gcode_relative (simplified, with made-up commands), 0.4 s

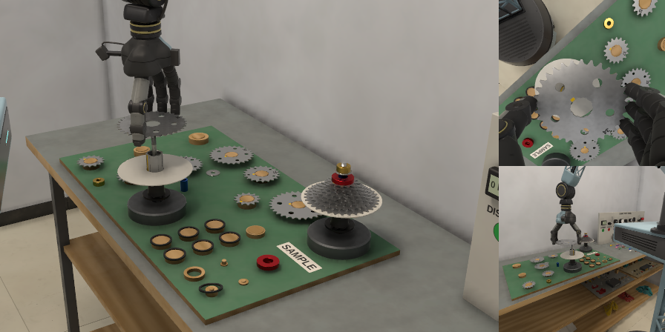R 432 398 211, 1 3 -100, 41 91 3, 133, tips 0 -79 176, 30 70 179, 0 77 179, -30 72 178. Camera 300 -976 740, 22 88 -42, 97 -24 1

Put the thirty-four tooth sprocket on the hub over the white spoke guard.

G91 G1 X-0.4 Y-26.4 Z-23.5 A0.0 B0.1 C-2.0 S118.9
